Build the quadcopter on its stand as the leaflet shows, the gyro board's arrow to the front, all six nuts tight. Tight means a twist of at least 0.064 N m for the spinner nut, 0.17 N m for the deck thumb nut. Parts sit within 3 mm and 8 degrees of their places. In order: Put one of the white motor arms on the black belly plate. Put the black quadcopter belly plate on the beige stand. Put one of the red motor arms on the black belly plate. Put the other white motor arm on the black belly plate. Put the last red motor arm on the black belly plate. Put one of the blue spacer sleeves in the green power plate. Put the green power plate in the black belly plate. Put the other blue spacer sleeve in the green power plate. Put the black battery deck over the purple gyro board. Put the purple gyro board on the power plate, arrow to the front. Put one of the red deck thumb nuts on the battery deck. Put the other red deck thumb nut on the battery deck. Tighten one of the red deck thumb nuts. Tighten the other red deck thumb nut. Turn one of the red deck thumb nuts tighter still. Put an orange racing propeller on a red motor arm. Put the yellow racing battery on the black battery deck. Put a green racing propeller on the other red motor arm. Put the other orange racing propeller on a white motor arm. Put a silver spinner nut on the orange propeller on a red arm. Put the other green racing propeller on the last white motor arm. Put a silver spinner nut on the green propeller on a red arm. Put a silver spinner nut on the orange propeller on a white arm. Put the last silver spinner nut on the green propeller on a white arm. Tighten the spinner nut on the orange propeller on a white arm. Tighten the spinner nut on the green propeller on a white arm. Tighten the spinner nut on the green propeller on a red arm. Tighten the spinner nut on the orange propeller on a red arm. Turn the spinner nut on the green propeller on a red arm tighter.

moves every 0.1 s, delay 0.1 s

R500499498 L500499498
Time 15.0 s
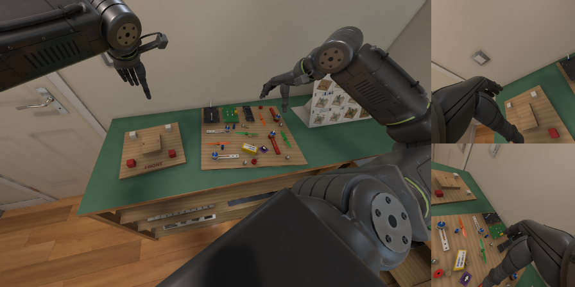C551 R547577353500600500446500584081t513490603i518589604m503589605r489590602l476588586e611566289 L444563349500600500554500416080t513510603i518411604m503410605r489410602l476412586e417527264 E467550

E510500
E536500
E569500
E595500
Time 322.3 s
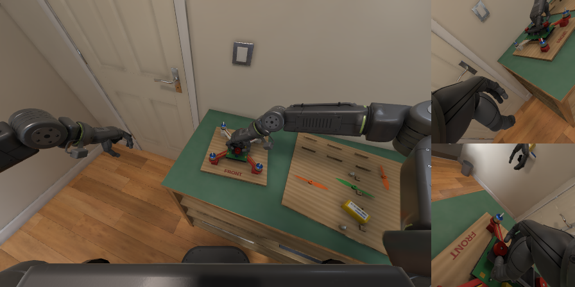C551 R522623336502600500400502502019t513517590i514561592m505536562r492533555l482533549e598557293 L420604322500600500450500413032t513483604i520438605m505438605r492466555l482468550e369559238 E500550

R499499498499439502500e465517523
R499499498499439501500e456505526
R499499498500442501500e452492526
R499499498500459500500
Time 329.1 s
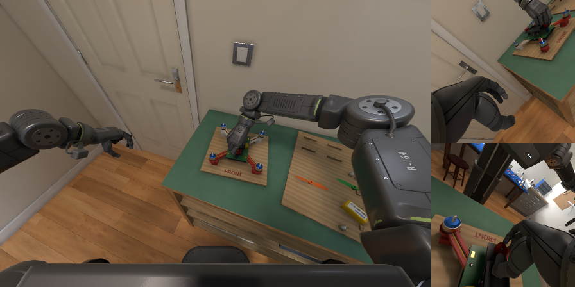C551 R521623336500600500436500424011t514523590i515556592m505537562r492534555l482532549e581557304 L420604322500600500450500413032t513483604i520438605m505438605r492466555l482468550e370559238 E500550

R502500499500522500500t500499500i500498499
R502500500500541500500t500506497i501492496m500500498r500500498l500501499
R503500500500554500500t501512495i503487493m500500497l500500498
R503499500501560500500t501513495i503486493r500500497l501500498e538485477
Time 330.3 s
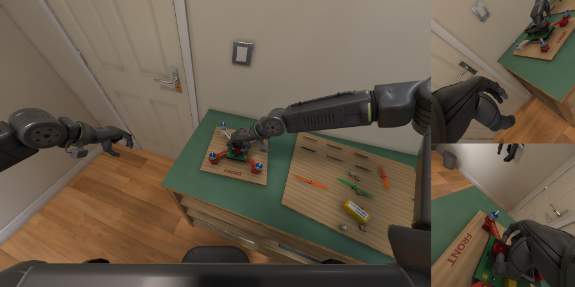C551 R522623337500600500412500547010t514523590i519555592m506537555r492533549l482533544e590533294 L420604322500600500450500413032t513483604i520438605m505438605r492466555l482468550e369559238 E500550

R500501496499533500500m500501498r499501499l500501499
R501501497500544500500
R502500499502553500500t504514494e515542503
R502500499502559500500
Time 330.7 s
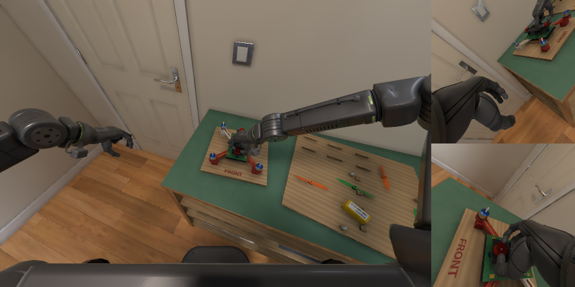C551 R522623335501600498438503578011t513523590i518555592m506538553r492534548l482534543e595541293 L420604322500600500450500413032t513483604i520438605m505438605r492466555l482468550e369559238 E500550

R501500499502561500500r500501499l500501500e480520518
R500500499501562500500e466511523
R500500498501561500500e451494525
R500500498501559499500t502512495i499487493e438478523
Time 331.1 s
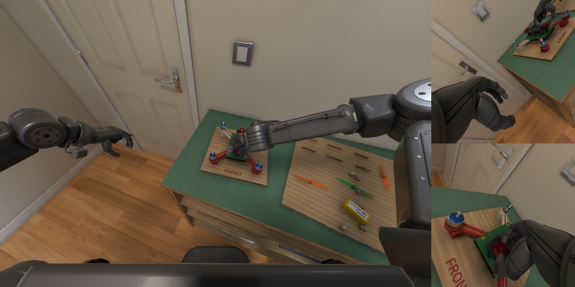C551 R522623336499600498506502600011t513523591i519555592m506538553r492535547l482535543e586545300 L420604322500600500450500413032t513483604i520438605m505438605r492466555l482468550e370559239 E500550

R500500499501542499500t501505498i499495498e448474515
R501500499501520499500t500499500i501500500e468480506
R501500500500489499500i501501500
R502500500500464499500t500497500i501502500
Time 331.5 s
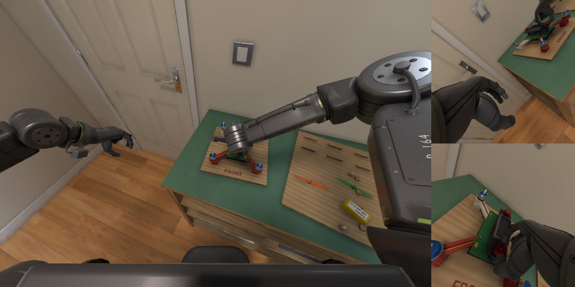C551 R522623336499600500544501590012t512522590i519555592m506538553r492535547l482535543e575538303 L420604322500600500450500413032t513483604i520438605m505438605r492466555l482468550e370559238 E500550

R502500500500447499500t500497500i500503500e545508484
R502500499500440500500t500495500i500506500m500500501r500499501l500499501e559525478
R502499499500438500500i498505499m500499504r500500503l500500502e558527475
R502499500500438501500t501498500m500498506r500499503l500499503e546522476
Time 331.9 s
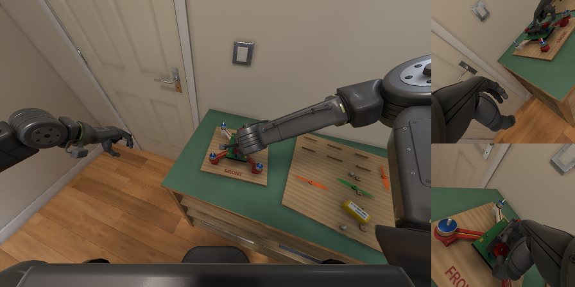C551 R522624336501600498479502598019t512518590i518561592m506537554r492535549l482535544e591542297 L420604322500600500450500413032t513483604i520438605m505438605r492466555l482468550e370559238 E500550

R501499500501442501500t501500500i496501499m500499506r500499506l501498505e529511482
R500499500501446501500i497500500m500500505r500499504e513497490
R500499500501451502500r500500504l500500502e500488497
R500498502501456502500m500500502l500500502e501504500
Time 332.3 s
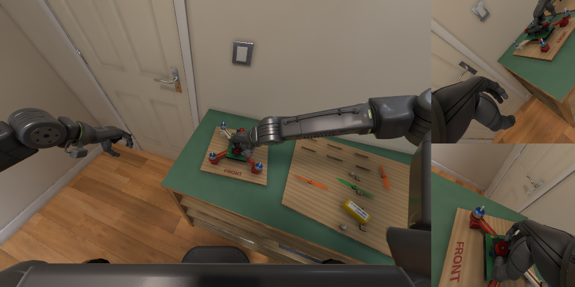C551 R522624335502600498428503569019t513517590i515562591m506536561r492534554l482533548e598543292 L420604322500600500450500413032t513483604i520438605m505438605r492466555l482468550e370559238 E500550

R500497503501459502500
R500498501500458501500
R500498499500451501500
R500499498500444502500
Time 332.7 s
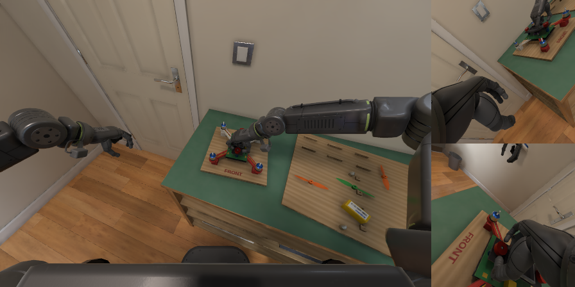C551 R522623336502600500403503525019t513517590i514562592m506536562r492534555l482533550e599552293 L420604322500600500450500413032t513483604i520438605m505438605r492466555l482468550e370559238 E500550

R499499498500440502500e476530518
R498499498499438502500
R498499498499438501500e454509527
R498499498500444500500e454496524
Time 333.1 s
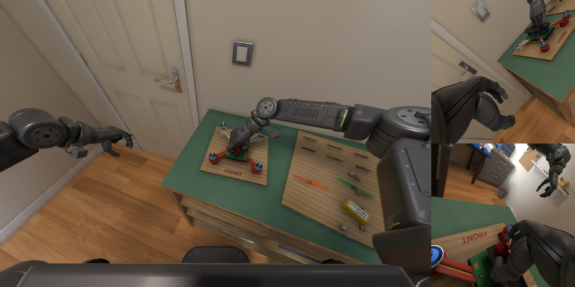C551 R521623336501600500411501455019t513517590i514562592m506536562r492534555l482533550e589561299 L420604322500600500450500413032t513483604i520438605m505438605r492466555l482468550e370559238 E500550

R500499499500463500500
R501499499
R502500499500494499500
hold
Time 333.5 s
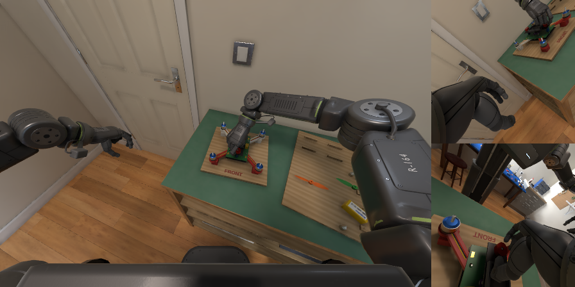C551 R521623336500600500437500423019t513517590i514562592m506536562r492534555l482533550e581559303 L420604322500600500450500413032t513483604i520438605m505438605r492466555l482468550e370559238 E500550

hold
hold
R500499499501501500500t501504500i500496500e499495501
Rt501505500i500495500e499494501
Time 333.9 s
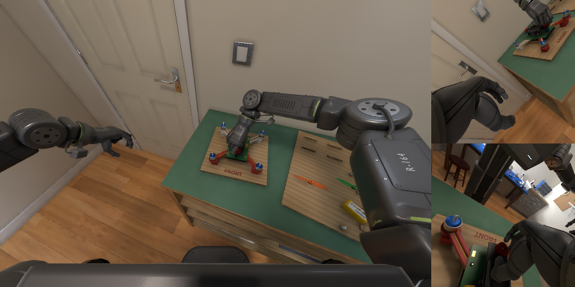C551 R521623336500600500437500422019t513517590i514561592m506536562r492534555l482533550e581559303 L420604322500600500450500413032t513483604i520438605m505438605r492466555l482468550e370559238 E500550

R501499498i500495500e498492501 Le500499502
R501500498500502500500i500495500e497492501
Ri500495500e498496501
R501499500500505500500i500501500
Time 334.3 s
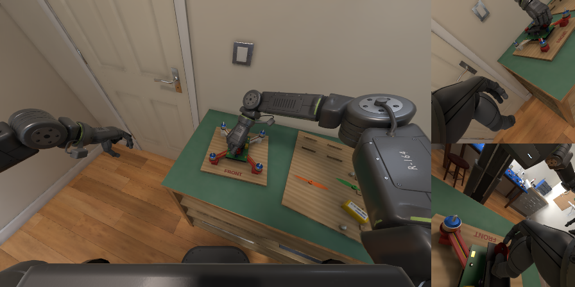C551 R521623336500600500436500423011t514522590i514556592m506536562r492534555l482533550e580556304 L420603322500600500450500413032t513483604i520438605m505438605r492466555l482468550e370559238 E500550

R502500500500522500500t500503499i501495498r500500499l500500499
R502500500500541500500t500509496i502490494m500500498r500500497l500500498
R503500499500555500500t501513494i503485492m500500497
R503499500501561500500l501500498e538484477
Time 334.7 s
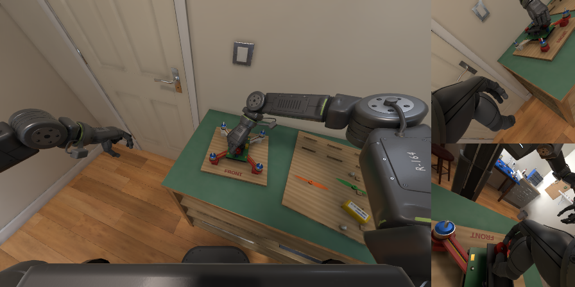C551 R521624336502600500411502454010t514523590i515555591m506536560r492534553l482533548e589555300 L420604322500600500450500413032t513483604i520438605m505438605r492466555l482468550e370559238 E500550

R503499500501562501500t502514494i503485493m500500497r500500498l501501498e529473479
R503499499501560501500m500500497r500500498e518466483
R502499499500549502500r500500498l500500498e508470489
R501500498500536502500m500500497r500500498l500500498
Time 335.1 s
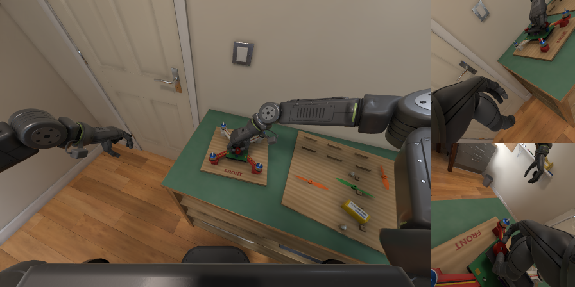C551 R522623337503600500401503516009t514524590i519554591m506536557r492534551l482534546e596545294 L420604322500600500450500413032t513483604i520438605m505438605r492466555l482468550e370559238 E500550

R501500497500527502500
R501500498500523501500t503514493i498485492m500500498r500500498l500500498e471456504
R501500497500522500500e473463503
R500501495499528499500m500501498r500501498l500501499
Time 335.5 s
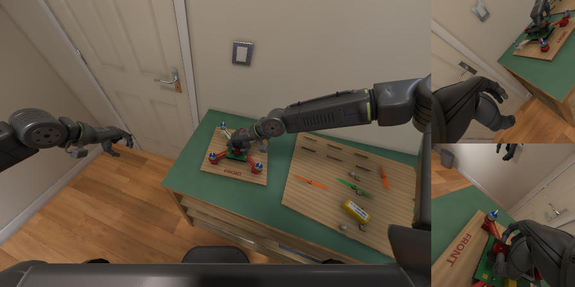C551 R521623337500600500412500548009t514524590i519554592m506536554r492534549l482534544e589532294 L420604322500600500450500413032t513483604i520438605m505438605r492466555l482468550e369559238 E500550

R500501496499540500500e527542496
R502500498501552500500e527555499
R503500499502560500500
R502500499502563500500t503513494m500501500r500501499l500501499e488529515
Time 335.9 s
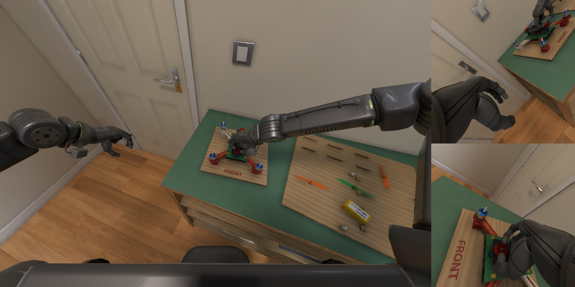C551 R521623335501600498445503584009t513524590i518555592m506537553r492535548l482535543e596544293 L420604322500600500450500413032t513483604i520438605m505438605r492466555l482468550e369559238 E500550

R501500499502563500500e469512522
R500500499501562500500e451493526
R500500498501562499500e438473525
R501500499501552499500t501508497i499491496e437469519
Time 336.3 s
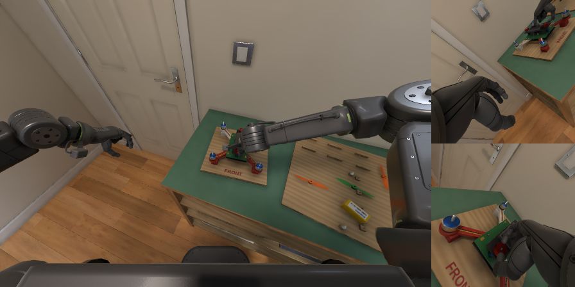C550 R522623336499600498526502597010t513524590i518554592m506538553r492536547l482536542e583544302 L420604322500600500450500413032t513483604i520438605m505438605r492466555l482468550e370559239 E500550

R501500499501533498500t500501500i500499500e455474510
R501500500501505499500t500499500i500501500
R502500500500475499500t501498500i501502500e510487493
R502500500500453500500t501497500i501502500e533497487
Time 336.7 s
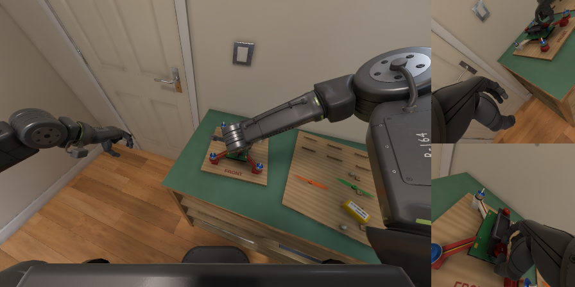C551 R522623336499600500547501588011t512523590i518555592m506538553r492536547l482536542e575537303 L420604322500600500450500413032t513483604i520438605m505438605r492466555l482468550e370559239 E500550

R502500500500442500500t500497500i500503500e554516481
R502500500500438500500t500494501i499505500m500499503r500500502l500498502e562530477
R502499500501437500500i498504499m500500505r500499503l500499502e556528475
R502499500501439500500t501497500i497503499m500500505r500498506l500499504e541519478
